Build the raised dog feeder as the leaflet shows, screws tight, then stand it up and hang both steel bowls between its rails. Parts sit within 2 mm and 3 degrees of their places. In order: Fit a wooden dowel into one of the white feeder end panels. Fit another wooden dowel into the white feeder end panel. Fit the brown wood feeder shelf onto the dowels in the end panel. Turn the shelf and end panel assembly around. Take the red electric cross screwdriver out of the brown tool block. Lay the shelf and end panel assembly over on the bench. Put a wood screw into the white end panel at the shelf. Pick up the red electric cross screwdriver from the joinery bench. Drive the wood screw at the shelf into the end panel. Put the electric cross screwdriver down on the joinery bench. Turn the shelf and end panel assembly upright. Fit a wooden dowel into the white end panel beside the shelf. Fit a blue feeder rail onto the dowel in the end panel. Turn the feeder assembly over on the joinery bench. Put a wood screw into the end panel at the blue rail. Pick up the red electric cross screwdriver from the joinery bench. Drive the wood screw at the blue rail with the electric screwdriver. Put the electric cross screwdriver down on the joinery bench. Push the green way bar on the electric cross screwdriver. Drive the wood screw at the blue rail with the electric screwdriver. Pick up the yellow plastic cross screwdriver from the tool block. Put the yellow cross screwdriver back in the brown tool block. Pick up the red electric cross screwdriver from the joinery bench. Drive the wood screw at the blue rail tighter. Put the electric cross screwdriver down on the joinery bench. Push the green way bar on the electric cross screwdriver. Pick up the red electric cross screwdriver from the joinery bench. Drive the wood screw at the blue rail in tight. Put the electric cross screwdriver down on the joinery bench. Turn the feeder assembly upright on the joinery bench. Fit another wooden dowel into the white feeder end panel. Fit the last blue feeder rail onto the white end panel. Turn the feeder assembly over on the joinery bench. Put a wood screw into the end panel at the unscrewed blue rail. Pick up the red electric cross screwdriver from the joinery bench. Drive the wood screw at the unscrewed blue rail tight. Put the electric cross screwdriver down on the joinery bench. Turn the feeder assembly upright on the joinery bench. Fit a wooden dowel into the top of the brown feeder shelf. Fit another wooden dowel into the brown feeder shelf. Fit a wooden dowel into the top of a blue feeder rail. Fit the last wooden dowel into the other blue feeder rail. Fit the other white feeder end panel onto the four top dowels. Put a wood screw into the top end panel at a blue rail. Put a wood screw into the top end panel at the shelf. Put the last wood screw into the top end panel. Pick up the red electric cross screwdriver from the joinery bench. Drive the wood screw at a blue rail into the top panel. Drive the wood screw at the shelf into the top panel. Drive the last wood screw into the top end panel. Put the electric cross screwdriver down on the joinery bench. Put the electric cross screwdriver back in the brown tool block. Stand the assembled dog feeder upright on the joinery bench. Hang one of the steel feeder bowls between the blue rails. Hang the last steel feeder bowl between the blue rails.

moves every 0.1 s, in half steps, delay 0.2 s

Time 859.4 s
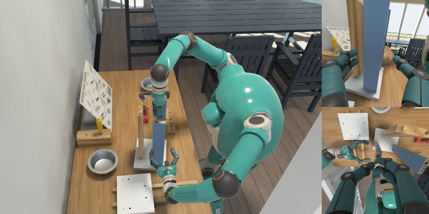C543 R503717472500600499483501599001t500490646i512509647m488507646e533662541 L509769460481498598598496519080t500549645i512452647m488453646e562711383

R499510506
R500504503
hold
hold
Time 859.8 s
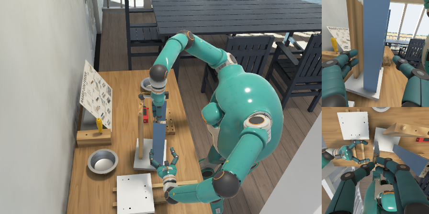C543 R502720474502600497483503599001t500490646i512509647m488507646e531662545 L509769460481498598598496519080t500549645i512452647m488453646e562711383

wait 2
R500502500
R502504499
R503504500
R501504502
R500506500
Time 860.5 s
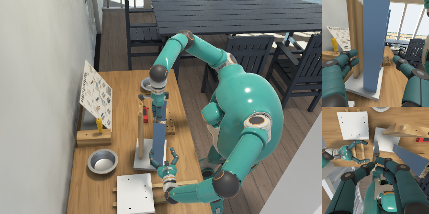C543 R502721474502600497483503599001t500490646i512509647m488507646e531662545 L509769460481498598598496519080t500549645i512452647m488453646e562711383

R500506500
hold
R501502502
hold
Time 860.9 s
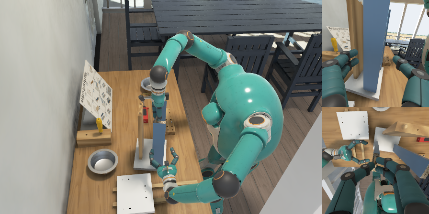C543 R503722474502600497483503599001t500490646i512509647m488507646e531663545 L509769460481498598598496519080t500549645i512452647m488453646e562711383

hold
hold
R500502500
R500504500
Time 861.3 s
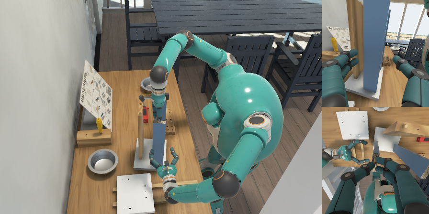C543 R503722474502600497483503599001t500490646i512509647m488507646e531663545 L509769460481498598598496519080t500549645i512452647m488453646e562711383

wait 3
Ri500499500
Rt500499500i500499500
Rt500498500i500502500m500502500
Rt500497500i500503500m500503500
Rt500496500i500504500m500505500
Rt500492500i500508500m500509500
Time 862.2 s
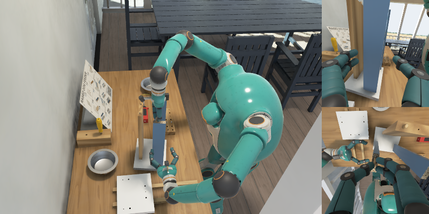C543 R503722474502600497483503599002t500489646i512510647m488507646e531663545 L509769460481498598598496519080t500549645i512452647m488453646e562711383

Rt500485500i500515500m500517500
Rt500480500i500520500m500521500
Rt500485500i500515500m500517500
hold
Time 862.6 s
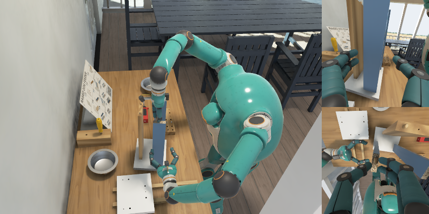C543 R503722474502600497483503599019t500481646i512518647m488516646e531663545 L509769460481498598598496519080t500549645i512452647m488453646e562711383

hold
hold
hold
hold
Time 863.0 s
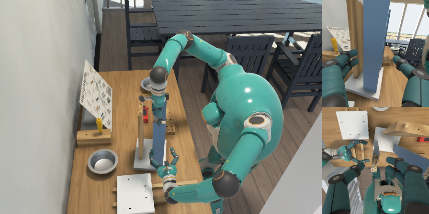C543 R503722474502600497483503599050t500466646i512533647m488533646e531663545 L509769460481498598598496519080t500549645i512452647m488453646e562711383

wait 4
R499502498500504500500
R498506497500508500500
R498512497503516500500
R496520495504524502500
R495532494504524502500
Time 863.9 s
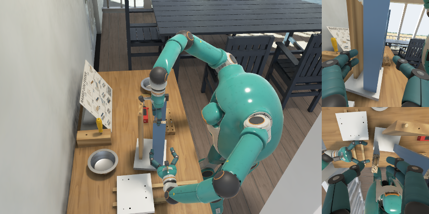C543 R502723474501600497488503599050t500466646i512533647m488533646e531663545 L509769460481498598598496519080t500549645i512452647m488453646e562711383

R495544496504516502500
R497556500503508500500
R499562498500504500500
R500558500e492514499
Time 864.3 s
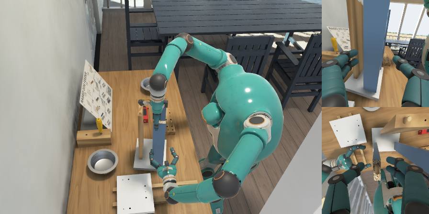C543 R501731473500600500502500600050t500466646i512533647m488533646e530665542 L509769460481498598598496519080t500549645i512452647m488453646e562711383

R500548500
R500534500
R500522500
R500508500
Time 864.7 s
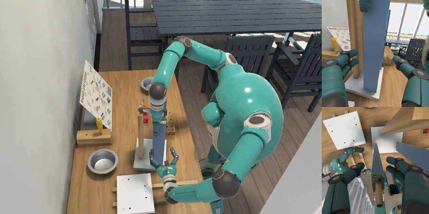C543 R501743473500600500503500600050t500466646i512533647m488533646e528668542 L509769460481498598598496519080t500549645i512452647m488453646e562711383

R500502500
hold
R500500500
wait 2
R500502500
R501504502
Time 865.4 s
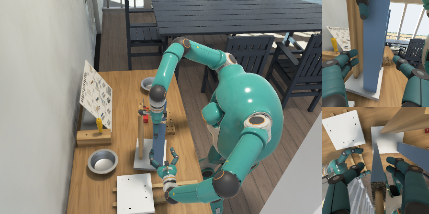C543 R501745473500600500503500600050t500466646i512533647m488533646e527670542 L509769460481498598598496519080t500549645i512452647m488453646e562711383

R501508502
R498510501
R500514500
R500516500
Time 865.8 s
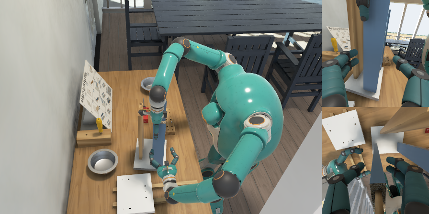C543 R502746473500600500503500600050t500466646i512533647m488533646e527670542 L509769460481498598598496519080t500549645i512452647m488453646e562711383

R501518502
R501520502
R500524503
R500526503
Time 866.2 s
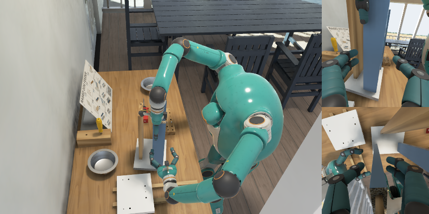C543 R502747473500600500503500600050t500466646i512533647m488533646e527670542 L509769460481498598598496519080t500549645i512452647m488453646e562711383

R501530502
R501532502
R501534504
R501538504
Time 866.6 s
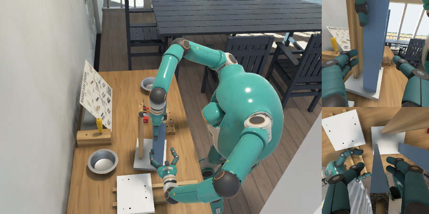C543 R501748473500600499503501600050t500466646i512533647m488533646e527671541 L510769460481498598598496519080t500549645i512452647m488453646e562711383

R501540504
R501544504
R501544504
R500544507
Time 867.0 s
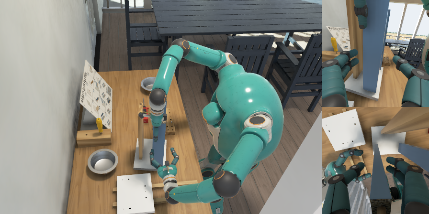C543 R501749473499600499504501600050t500466646i512533647m488533646e526672541 L510769460481498598598496519080t500549645i512452647m488453646e562711383

R496526505
hold
R498522504
hold
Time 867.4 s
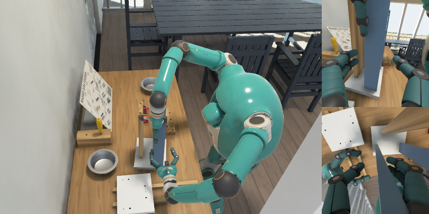C543 R502753473499600502503498600050t500466646i512533647m488533646e526673540 L509769460481498598598496519080t500549645i512452647m488453646e562711383

hold
R498508504
R498488504
R498452504
R498414501m500500501
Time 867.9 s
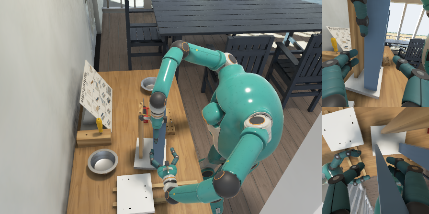C543 R502753473500600502503498600050t500466646i512533647m488533646e526673540 L509769460481498598598496519080t500549645i512452647m488453646e562711383

R502388499e526454508
R503398500e526462501
R499402498m500500499
R499416498
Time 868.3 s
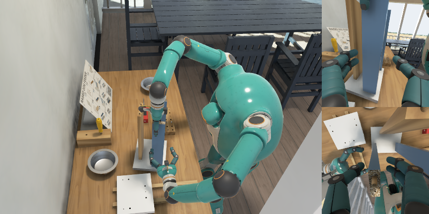C543 R502737474500600500503500600050t500466646i512533647m488533647e529667542 L509768461481498598598497519080t500549645i512452647m488453646e562711383

R500442500
R500466500
R500486500
hold
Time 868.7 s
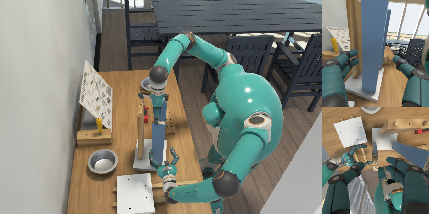C543 R502719473500600500503500600050t500466646i512533647m488533646e533661542 L509769460481498598598496519080t500549645i512452647m488453646e562711383

hold
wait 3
R497504500
hold
hold
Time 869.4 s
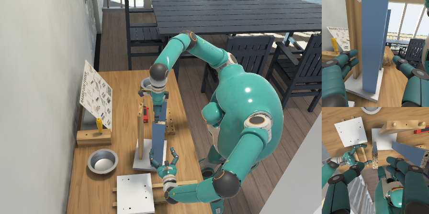C543 R502717473500600500503500600050t500466646i512533647m488533646e534661541 L509769460481498598598496519080t500549645i512452647m488453646e562711383

hold
R500498520493500498500t500505500i500495500m500496501
R499496546484500495500t500513500i500488500m500489501
R496492582472502489500t500513500i500488500m500488501
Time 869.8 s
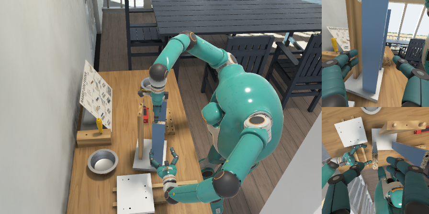C543 R501717473500600500503500600050t500466646i512533647m488533646e533661541 L509769460481498598598496519080t500549645i512452647m488453646e562711383

R494488611461502484500t500513500i500487500m500487500e482500672
R496490627457502482500t500506500i500494500m500493500e493518686
R499498627463500483500t500504499i500494499m500494499e507534671
R509518620482494486500t500508497i500494498m500494498e515536633
